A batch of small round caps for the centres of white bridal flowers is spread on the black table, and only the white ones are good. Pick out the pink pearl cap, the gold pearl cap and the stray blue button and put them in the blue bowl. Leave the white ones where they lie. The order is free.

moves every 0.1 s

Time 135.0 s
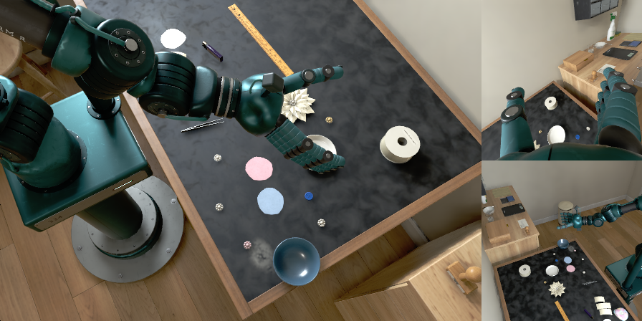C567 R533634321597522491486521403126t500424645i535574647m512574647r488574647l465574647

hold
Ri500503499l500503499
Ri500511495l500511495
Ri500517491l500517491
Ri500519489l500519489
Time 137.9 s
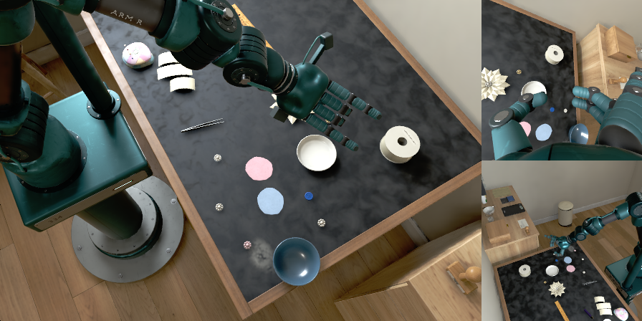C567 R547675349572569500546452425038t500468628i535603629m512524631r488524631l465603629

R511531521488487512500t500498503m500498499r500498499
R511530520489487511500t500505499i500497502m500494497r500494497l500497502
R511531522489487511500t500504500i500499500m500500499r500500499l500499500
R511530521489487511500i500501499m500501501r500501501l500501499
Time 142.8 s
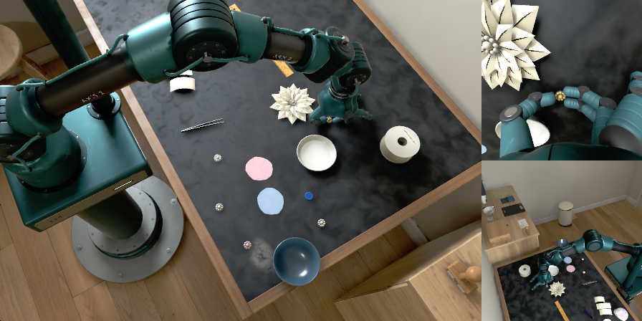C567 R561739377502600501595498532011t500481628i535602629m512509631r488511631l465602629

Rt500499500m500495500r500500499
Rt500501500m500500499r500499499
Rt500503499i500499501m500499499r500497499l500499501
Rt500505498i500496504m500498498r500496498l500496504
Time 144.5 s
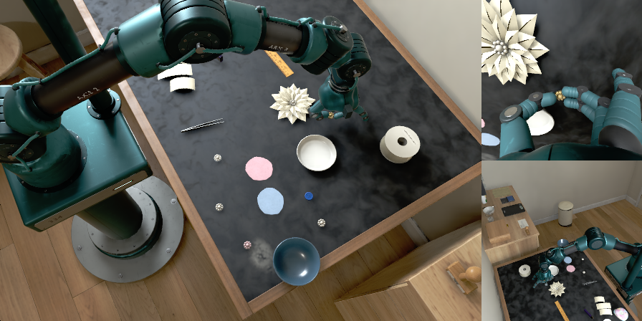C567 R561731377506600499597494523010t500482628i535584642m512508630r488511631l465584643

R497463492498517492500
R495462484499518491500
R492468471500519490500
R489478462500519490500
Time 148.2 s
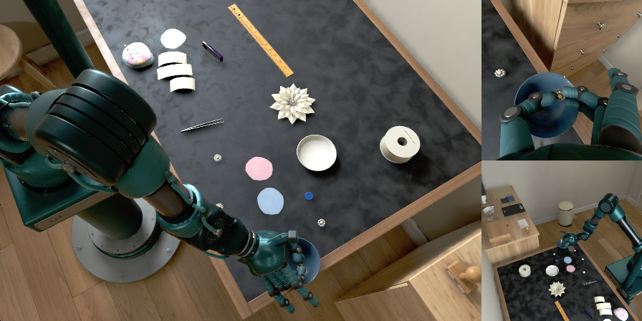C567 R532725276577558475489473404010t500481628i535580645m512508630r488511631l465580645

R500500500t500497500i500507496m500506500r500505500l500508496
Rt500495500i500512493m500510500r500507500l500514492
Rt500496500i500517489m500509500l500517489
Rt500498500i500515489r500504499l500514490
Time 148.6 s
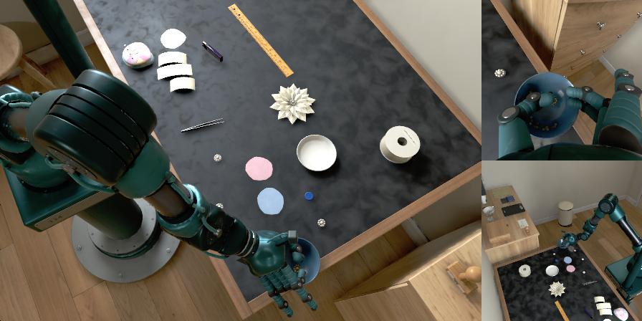C567 R532725276577558475489473404020t500478628i535590639m512516630r488517631l465591638

Rt500501500i500510492
R500499500t500501500i500507494l500506494
R500497500l500504497
R499495500501500502500
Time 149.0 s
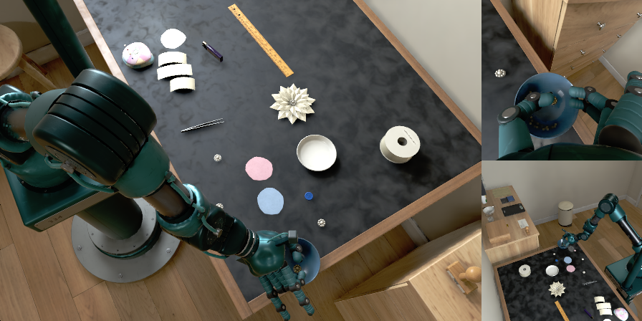C567 R532725276577558475489473404022t500478628i535601630m512519630r488519630l465600631

R498491501503501504500
R496487502506503507500t500498500m500503500r500502500
R492486505509505510500t500496500m500505500r500504500
R487486508510506513500r500504500
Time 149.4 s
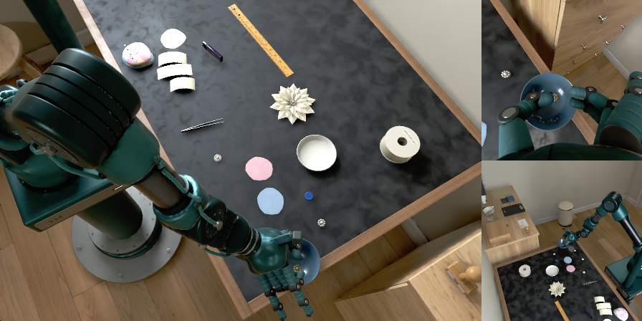C567 R531721276573565477489478403024t500478628i535602630m512520630r488520630l465602629

R481489511511507514500
R476491513511508515500
R471494515510508515500
R468497517510508515500
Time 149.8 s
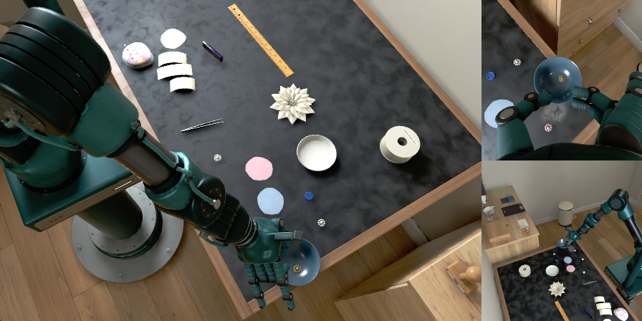C567 R523718281557580481482490402030t500475628i535602630m512523631r488523630l465602629

R467501517510508515500
R468506516509509516500
R472512515508509516500
R477518513508509516500
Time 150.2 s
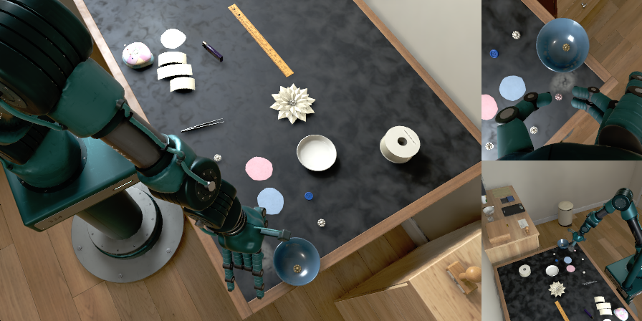C567 R508719289535593487470498405030t500475628i535602630m512524631r488523630l465602629

R484522509507509516500
R491523505507509516500
R496521503507510516500
R499518501506509515500
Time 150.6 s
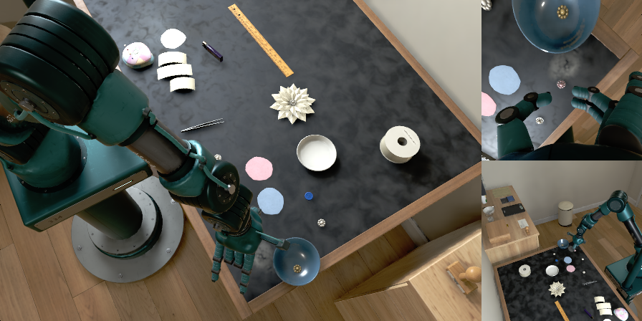C567 R503728292513599494458500409030t500475628i535602630m512524631r488523630l465602629

R501514500504508512500
R501510500503505509500
R501506500501503505500
hold
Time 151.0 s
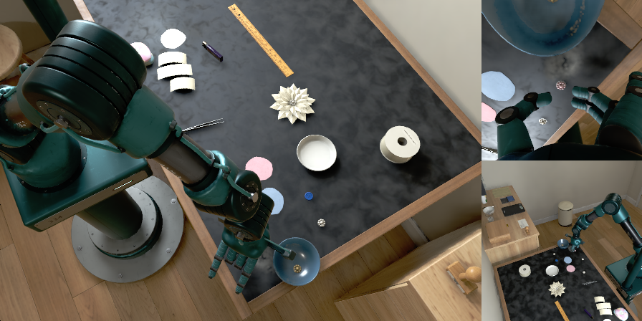C567 R503732292500600498451499413030t500475628i535602630m512524631r488523630l465602629

R500501500
hold
hold
R500505499501500500500
R500510499
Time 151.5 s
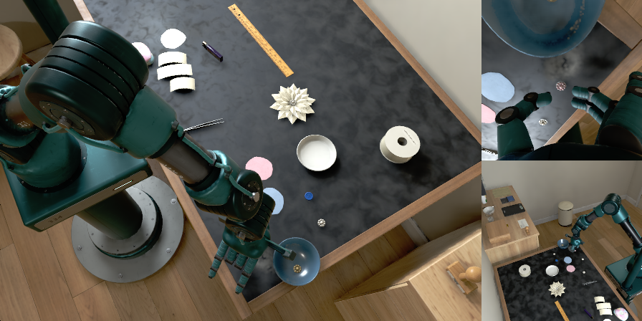C567 R503733292499600498450498413030t500475628i535602630m512524631r488523630l465602629

R500514498
R500513499
R500511499
R500508500
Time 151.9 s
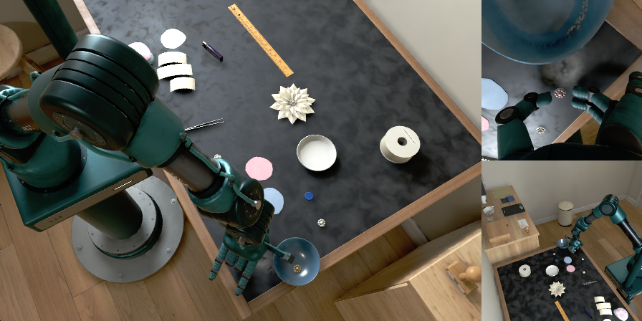C567 R503738291499600499450499413030t500475628i535602630m512524631r488523630l465602629

hold
hold
hold
R500501500
R500501501500501501500t500499501
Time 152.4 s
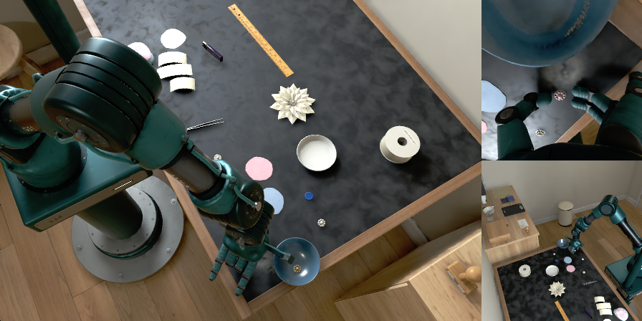C567 R503739291499600499450499413030t500475628i535602630m512523630r488523630l465602629

R500502501t500503500m500498500r500499500
Rt500506500m500495500r500495500
R500501500t500505500
Rt500504501m500495501
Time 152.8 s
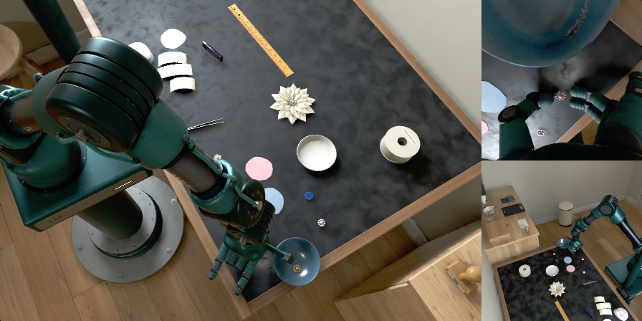C567 R503739291498600499450498414024t500478627i535602630m512520630r488520630l465602629

Rm500496500r500495500
Rt500502501m500495500r500495500
Rt500502500m500495500
R500500500t500503500m500495500r500495500
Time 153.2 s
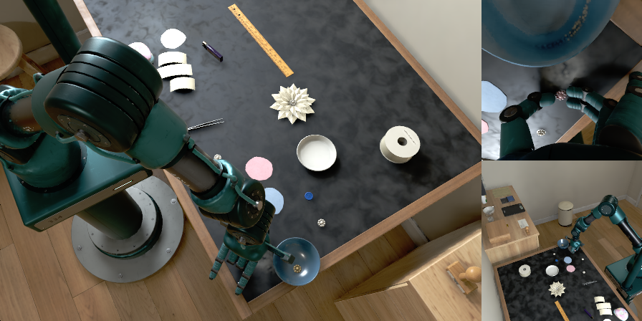C567 R503739291499600499450498414016t500480628i535602630m512514630r488514630l465602629

Rt500504500m500495500r500495500
Rm500495500r500495500
Rt500504500m500495500r500495500
Rt500500499m500499500r500500499
Rt500502498i500498502m500498498r500499498l500497502
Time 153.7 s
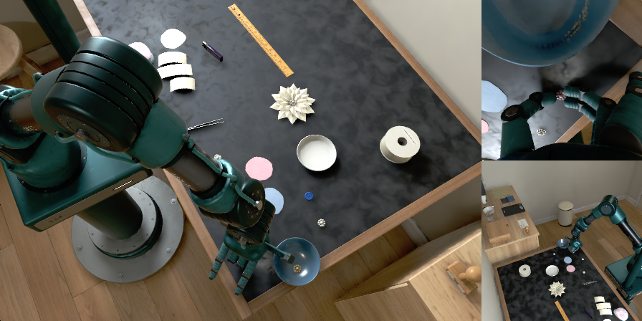C567 R503739291498600499450498414011t500482629i535602630m512511631r488511631l465602629

Rt500503498i500494505r500498498l500494505
Rl500494505
Rt500504499i500494505m500496498r500496499l500494505
Ri500494505l500494505
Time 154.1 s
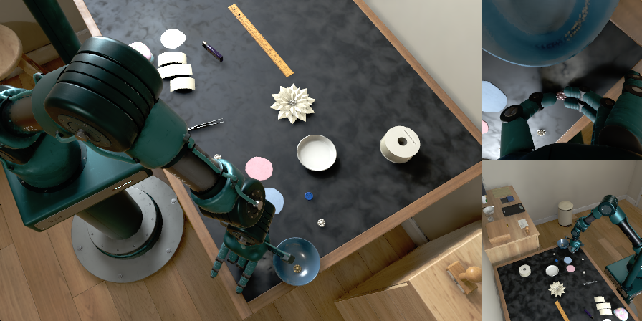C567 R503739291498600499450498414011t500482628i535598633m512511631r488511630l465596634

Ri500494505l500493505
Ri500494505l500493504
R500501500i500494505l500494504
R500499500i500493505l500493504
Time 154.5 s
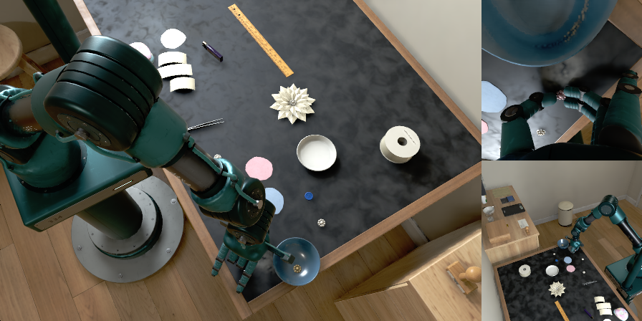C567 R503739291498600498449498414010t500483628i535595635m512511631r488511631l465592638

R500498501
R500495501500499498500
R500491501500498497500i500495503l500493504
R500485500499496494500
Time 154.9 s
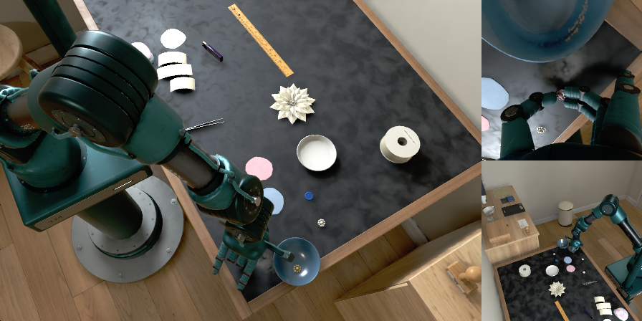C567 R503737292500600498451498413010t500482629i535590639m512511631r488510631l465586641

R499479500497494490500t500504498i500496502l500493504
R501474499495492486500i500495503l500494503
R503471498495491485500
R509471495494490485500i500495502
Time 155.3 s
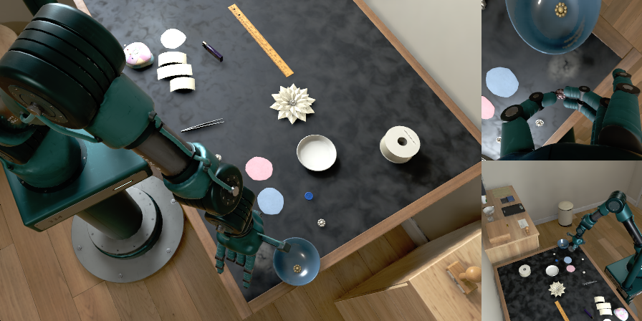C567 R504727291517598493459500409010t500482629i535585642m512511631r488510631l465579645

R516471491493490485500
R523477487492490485500
R528485484492491485500i500496502r500498499l500499500
R531492482492491485500
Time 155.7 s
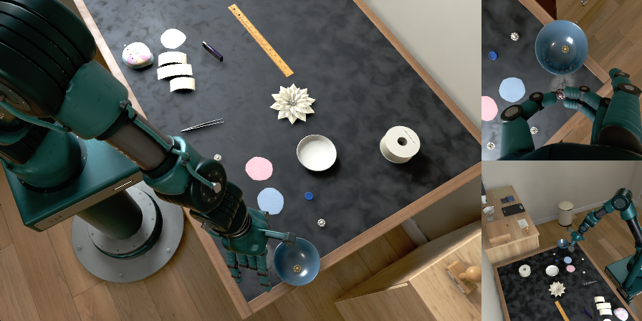C567 R512718286538592487472497404010t500482629i535581644m512511631r488510631l465578645

R533498482491491485500
R531502483490492485500
R528505485490492485500
R524506487490492485500
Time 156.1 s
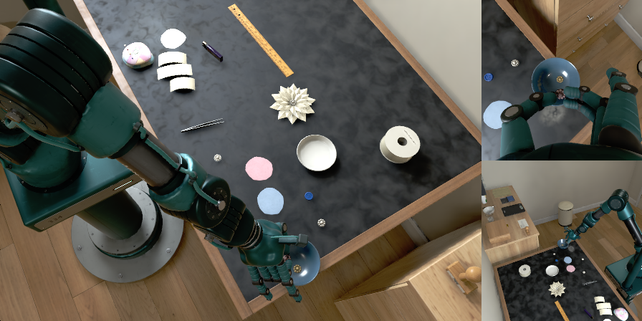C567 R524717280555582481481490402010t500482629i535578645m512511631r488510631l465578645

R519508490489492485500
R513510493489493485500
R507511496489494487500
R503510498492496490500
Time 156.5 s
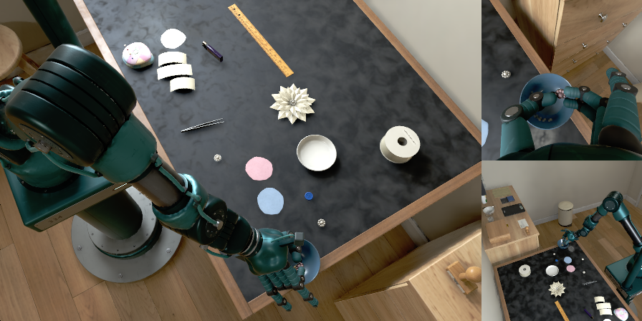C567 R531721276573564476489477403010t500483629i535577646m512511631r488510631l465578645

R501506500495498493500
R500503499497499496500
hold
hold
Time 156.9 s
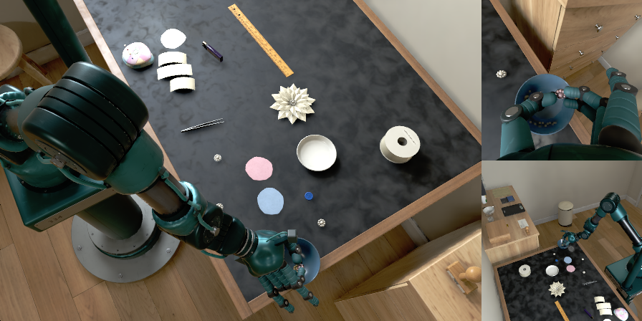C567 R532722275577558475490472405010t500483629i535577646m512511631r488510631l465578645

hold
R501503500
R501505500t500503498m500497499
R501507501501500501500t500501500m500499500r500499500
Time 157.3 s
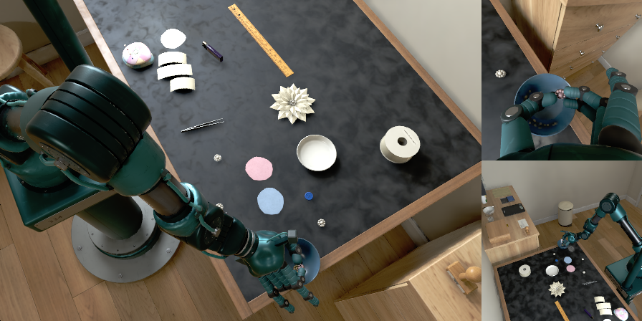C567 R532724275577558475490472404010t500483629i535577646m512511631r488510631l465578645

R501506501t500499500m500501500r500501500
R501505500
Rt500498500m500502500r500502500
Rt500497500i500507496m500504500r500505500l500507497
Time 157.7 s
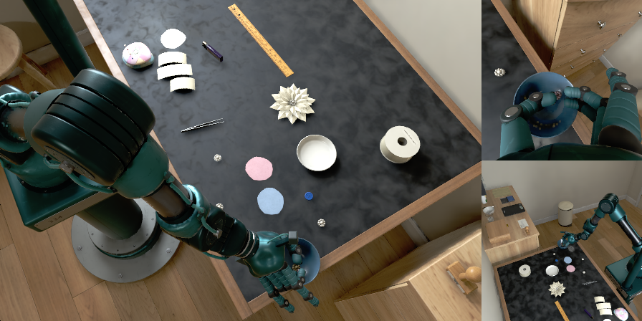C567 R532725275577559475490473404011t500482629i535577646m512512631r488511631l465578645

R500499500t500495500i500514492m500507500r500508500l500516491
Rt500496500i500514492l500517491
Rt500498500i500513492r500505500l500515490
Ri500511492m500502500l500511492
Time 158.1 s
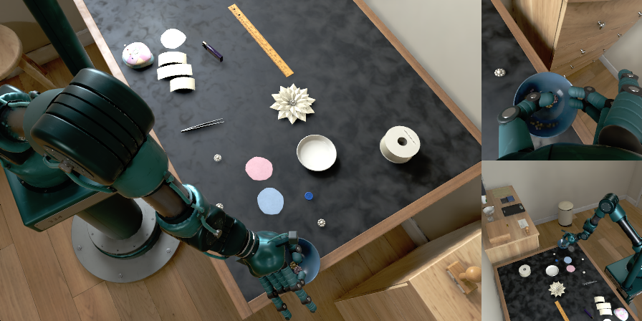C567 R532725275577559475490473404021t500478629i535591638m512518631r488518631l465595636

Ri500510492l500507494
R500498500i500508494l500505496
R500495500499499501500
R500491501498498504500l500503497
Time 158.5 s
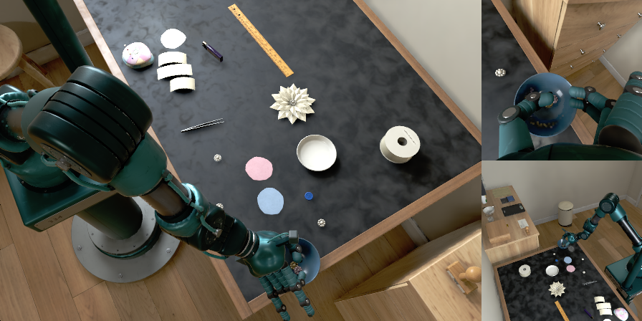C567 R532724275576560475491472404023t500478628i535603629m512519631r488519631l465601630

R501489504496496507500t500499500m500502500r500501500l500502498
R503487509495493511500t500496500m500505500r500504500
R504486514494491514500l500502498
R505487520493490516500
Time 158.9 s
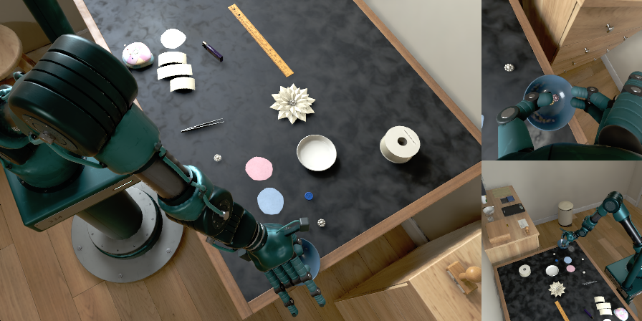C567 R533719280569569478505465406029t500476628i535602629m512523631r488522631l465601631

R507490527494489516500r500502500
R508493532494489516500
R508496535495489516500
R508497537495488515500
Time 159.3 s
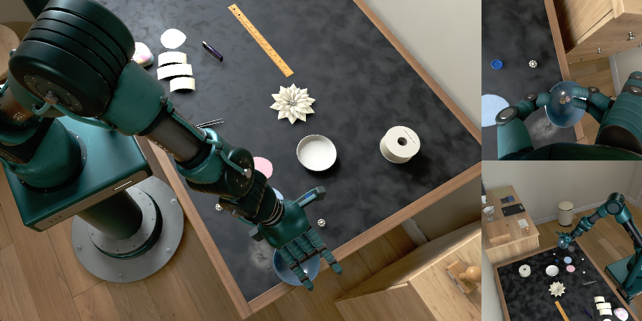C567 R536717291557580481525461411031t500475628i535602629m512524631r488523631l465601631

R509499537496487515500
R509500537496487515500
R509501538497487515500
R509503538498487514500
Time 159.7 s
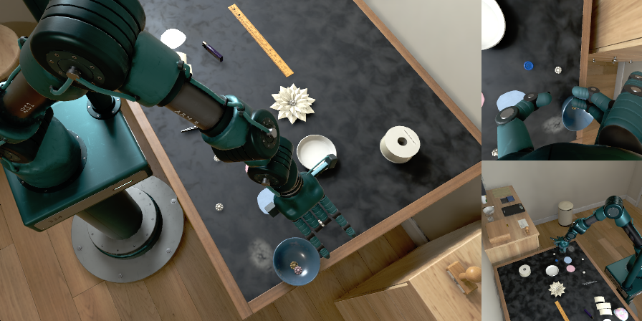C567 R539717308541590486551465421031t500475628i535602629m512524631r488524631l465601631

R509506536499486514500
R508512532499486514500
R507518526499485514500
R505523519500485514500
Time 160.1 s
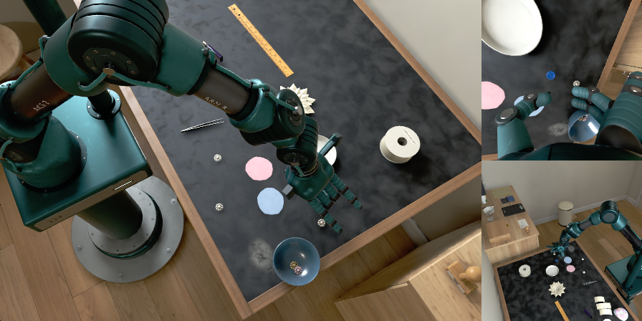C567 R542722320525597492571476434031t500475628i535602629m512524631r488524631l465601631

R504524512501485514500
R503522506502485513500
R502518502502486513500
R501514500502488511500
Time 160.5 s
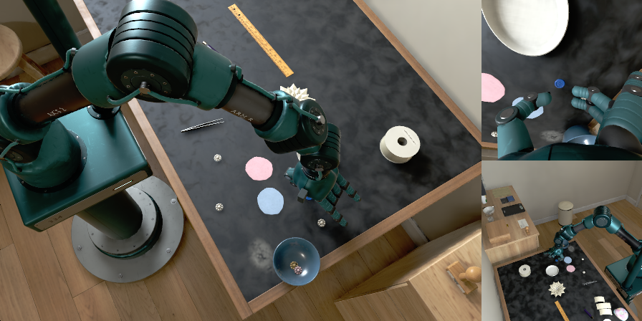C567 R543730322510599497584490447031t500475628i535602629m512524631r488524631l465601631

R501511500502491508500
R501506500501494504500
R501503500
hold
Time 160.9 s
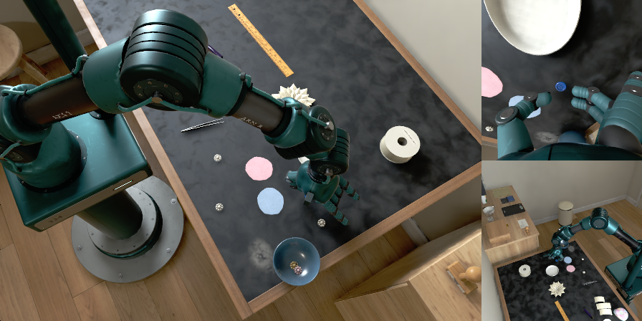C567 R543733322502600499589497455031t500475628i535602629m512524631r488524631l465601631

hold
R500500500
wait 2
R500505500501500501500
R500510500
R500513500
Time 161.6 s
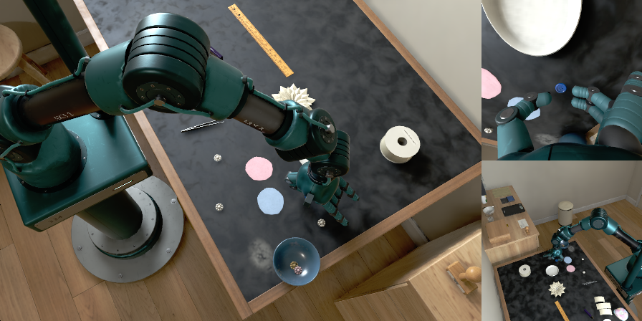C567 R543734322502600499589498455031t500475628i535602629m512524631r488524631l465601631

R501512501
R501511500
R500508500
hold
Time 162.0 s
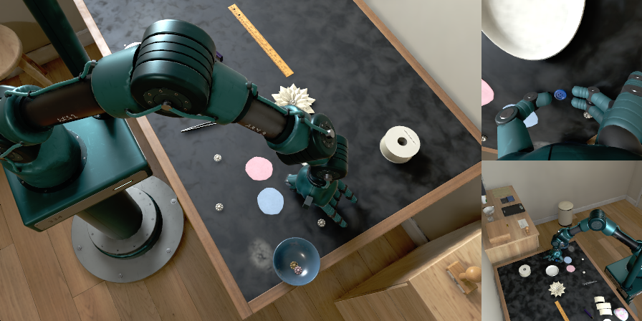C567 R543739322501600500589499455031t500475628i535602629m512524631r488524631l465601631

R500502500
R500501500
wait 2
R500501500
R500502500
R500503500499500500500t500504500m500496500r500496500l500502498
R500502500t500506500m500495500r500495500
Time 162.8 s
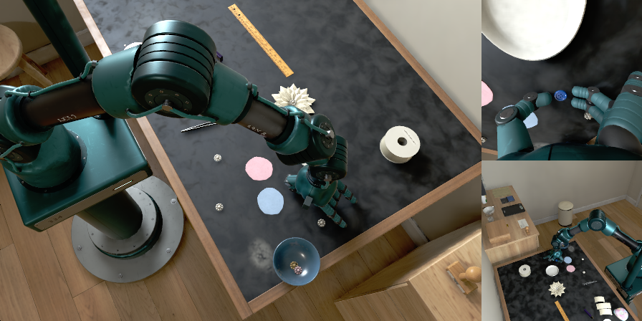C567 R543739322501600499589498455030t500475628i535602629m512523631r488523631l465601631

hold
Rm500495500r500495500
R500501500m500495500r500495500
Rm500495500r500495500
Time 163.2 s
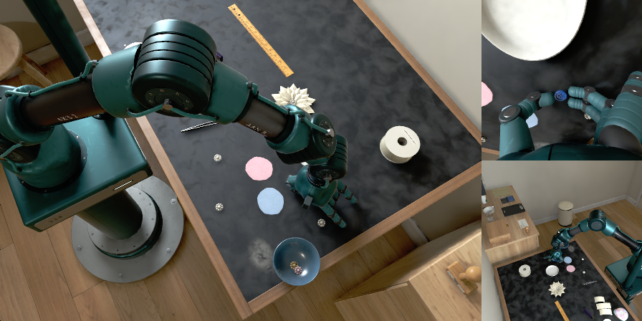C567 R543739322501600499589498455019t500479628i535602629m512517630r488517630l465600631

Rt500503500m500495500r500495500
R500502500m500495500r500495500
Rt500504500m500495500r500495500
Rt500499500m500500501r500498500
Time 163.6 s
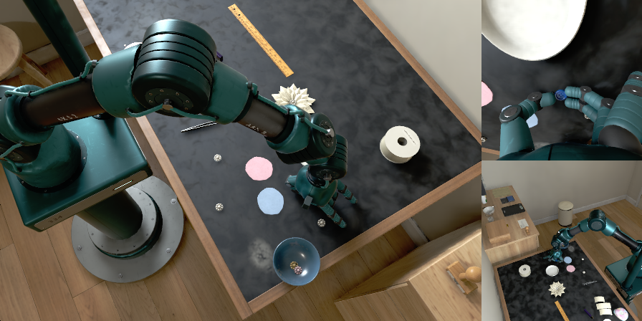C567 R543739322501600499589498455013t500481628i535602629m512512631r488512631l465600631

R500501500t500501499m500499499r500499499l500502498
Rt500503498i500496503m500498498r500498498l500499501
Ri500492506l500495504
Rt500504499m500496499r500496499l500493506
Ri500494505l500492506
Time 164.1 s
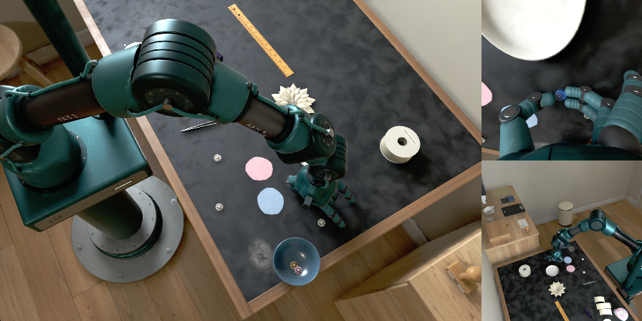C567 R544739322502600499589498455013t500481628i535597634m512512631r488512631l465597634

Ri500493505
Rm500496498r500496498l500494505
R500500500500500500500
R500499500i500493504l500494504
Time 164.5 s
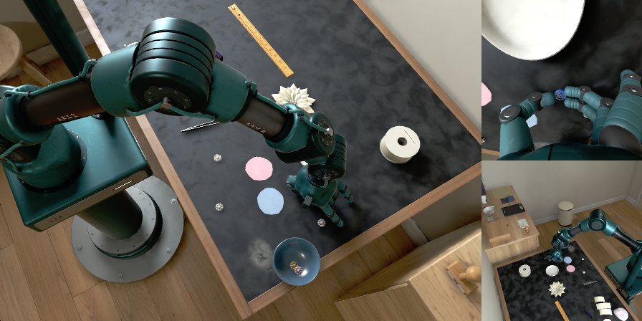C567 R544739322503600498589496455013t500481628i535593636m512512631r488512631l465593637

R499497501501500501500
R499492501501502500500i500493504r500497498
R499486501501504498500i500493504
R499479500500507493500
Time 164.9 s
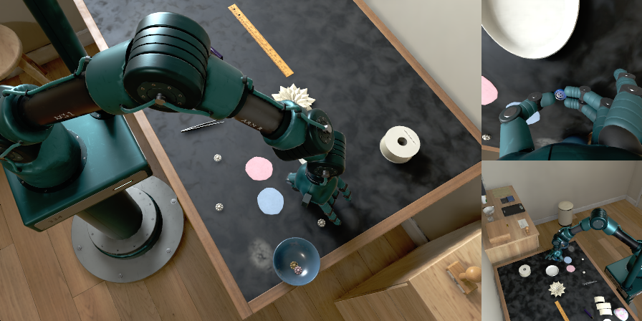C567 R544735322505600498588495452013t500481628i535586641m512512631r488512631l465586642

R498474498500510490500i500494503l500503498
R498469494500513487500
R497467488501514486500i500495503
R495470479502514485500
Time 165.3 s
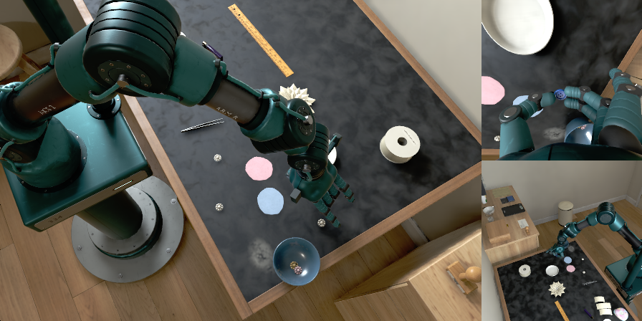C567 R543723319523597496576480438013t500481629i535580644m512512631r488512631l465585642

R492475470502513485500
R491485463503513485500
R490492459503513485500
R490498458504513485500
